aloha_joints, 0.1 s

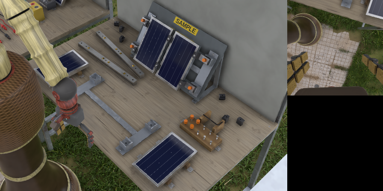R joints 100 15 29 103 0 34 -100, -57 -502 280, 0 0 -100, 0 -100 0, 132. Torso joints 446. Base. Camera -705 -1176 1475, 60 34 -73, 49 -87 0
[1.744, 0.255, 0.501, 1.791, 0.000, 0.593, -1.744, 1.00, 0.446, 0.000, 0.000, 0.000]

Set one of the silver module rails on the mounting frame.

[1.743, 0.252, 0.500, 1.791, 0.000, 0.598, -1.744, 1.00, 0.438, 0.000, 0.000, 0.000]
